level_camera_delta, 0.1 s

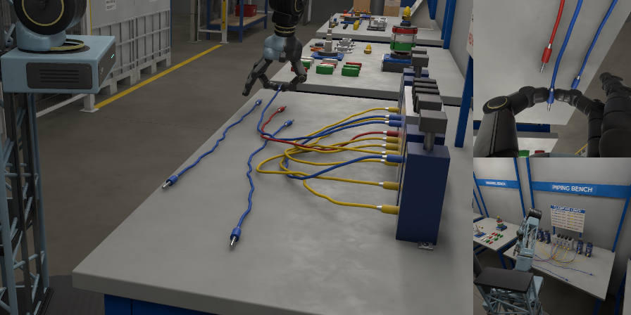R 143 397 1768, -2 98 20, -99 -4 12, 6, tips 0 -17 157, 30 96 176, 0 13 159, -30 95 176. Base. Camera 1293, 1 33 94, 100 -4 0

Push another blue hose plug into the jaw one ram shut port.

R517473492501520503494t500513492i500499500m500479488r500500500
